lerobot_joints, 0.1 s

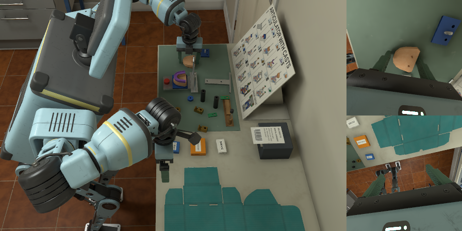R joints 25 127 28 119 131 -87 40, 375 -328 278, 0 0 -100, 0 -100 0, 110. L joints 133 65 -111 108 -89 78 -54, 483 367 23, -1 0 -100, 100 -8 -1, 69. Torso joints 343. Base. Camera 397 -911 1206, 0 63 -78, 100 -2 -1
{"right_j1.pos": 25.2, "right_j2.pos": 127.3, "right_j3.pos": 28.3, "right_j4.pos": 119.4, "right_j5.pos": 131.5, "right_j6.pos": -86.9, "right_j7.pos": 39.9, "right_grip.pos": 100, "left_j1.pos": 132.7, "left_j2.pos": 65.2, "left_j3.pos": -111.3, "left_j4.pos": 107.6, "left_j5.pos": -88.6, "left_j6.pos": 78.4, "left_j7.pos": -53.5, "left_grip.pos": 62, "t1.pos": 343.4, "forward.pos": 0.0, "left.pos": 0.0, "turn_left.pos": 0.0}

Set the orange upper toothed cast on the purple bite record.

{"right_j1.pos": 25.2, "right_j2.pos": 127.3, "right_j3.pos": 28.3, "right_j4.pos": 119.4, "right_j5.pos": 131.5, "right_j6.pos": -86.9, "right_j7.pos": 39.9, "right_grip.pos": 100, "left_j1.pos": 132.7, "left_j2.pos": 65.2, "left_j3.pos": -111.3, "left_j4.pos": 107.6, "left_j5.pos": -88.6, "left_j6.pos": 78.4, "left_j7.pos": -53.6, "left_grip.pos": 47, "t1.pos": 343.5, "forward.pos": 0.0, "left.pos": 0.1, "turn_left.pos": 0.0}
